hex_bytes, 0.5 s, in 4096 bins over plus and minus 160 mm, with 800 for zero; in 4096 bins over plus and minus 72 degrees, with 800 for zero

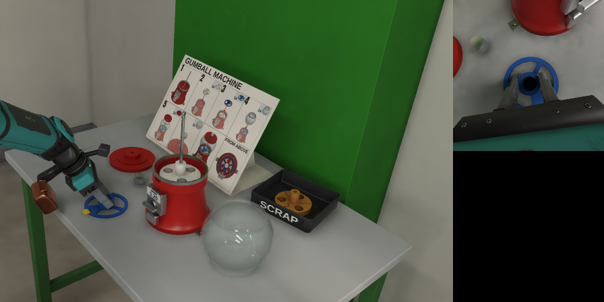R -242 753 1056, 52 84 18, 33 0 -94, 38. Camera 776, 5 48 87, 100 -9 0

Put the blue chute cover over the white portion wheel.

A02811515800800800FF2
